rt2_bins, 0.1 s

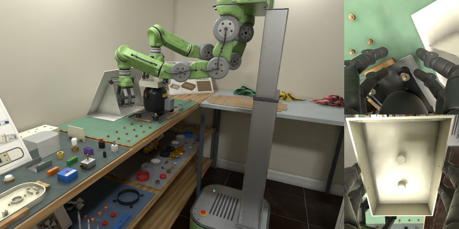R 479 126 1039, 1 -1 -100, -100 0 -1, 111, tips 18 -64 148, 18 63 147, -18 63 147, -18 -64 147. L 565 299 930, 0 -1 -100, 87 -50 0, 40, tips 18 28 146, 18 -28 146, -18 -28 146, -18 28 147. Base. Camera -165 1311 1248, 39 -87 -29, -91 -42 2

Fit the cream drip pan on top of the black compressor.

0 128 128 128 128 128 128 27 128 127 128 128 129 128 128 129 128 128 127 128 128 128 128 128 128 128 175 128 128 128 128 128 128 128 128 128 128 128 128 128 128 128
